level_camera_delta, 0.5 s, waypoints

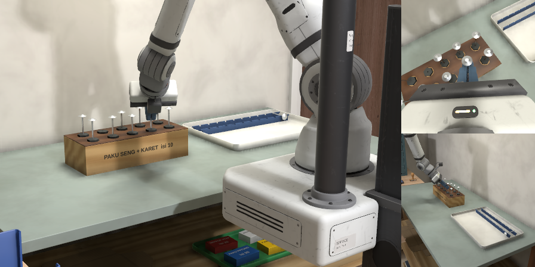R -124 389 1632, -12 71 70, 99 0 17, 2. Base. Camera 506, 0 26 97, 100 0 0

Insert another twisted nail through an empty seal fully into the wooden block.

R500510501499500500498 B500500500
